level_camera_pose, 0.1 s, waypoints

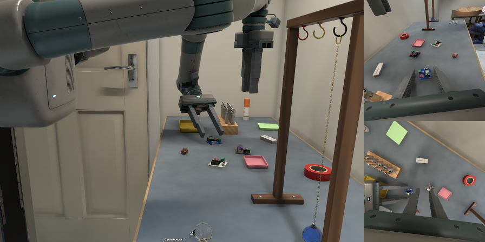R 205 107 867, 0 100 0, 37 0 -93, 30. L 101 261 926, 31 54 -78, -93 0 -37, 58. Camera 294, 0 24 97, 100 -1 0
R551527467500600500537500407030 L525565482531554422407500463058

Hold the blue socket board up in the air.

R551527467500600499537499407030 L523554489531555422407500463058
